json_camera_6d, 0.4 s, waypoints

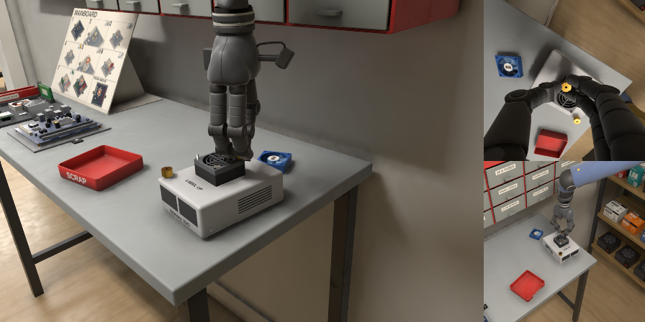R -3 -26 670, 5 90 44, -34 43 -84, 5, tips 0 -16 176, 15 12 178, -15 12 179. Base. Camera 1140, -5 -90 -43
{"arm": {"position": [-0.003, -0.026, 0.670], "rotation": [0.938, 0.112, -0.327, -0.343, 0.428, -0.836], "gripper": 0.005, "thumb": [0.000, -0.016, 0.176], "index": [0.015, 0.012, 0.178], "middle": [-0.015, 0.012, 0.179]}, "base": [0.000, 0.000, 0.000]}

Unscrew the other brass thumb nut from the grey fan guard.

{"arm": {"position": [-0.005, -0.026, 0.670], "rotation": [0.888, -0.241, 0.392, 0.458, 0.376, -0.806], "gripper": 0.000, "thumb": [0.000, -0.010, 0.178], "index": [0.015, 0.009, 0.178], "middle": [-0.015, 0.011, 0.178]}, "base": [0.000, 0.000, 0.000]}
